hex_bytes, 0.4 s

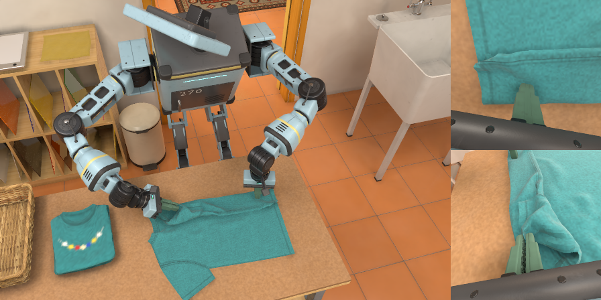R -185 1223 813, 78 61 16, 20 1 -98, 3. L 121 1232 872, 0 100 0, -100 0 5, 0. Base. Camera 2048, 0 75 67, 100 0 0

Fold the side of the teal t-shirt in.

8377D87D97F97FE7F7FEE800800800800800800FFF800800800
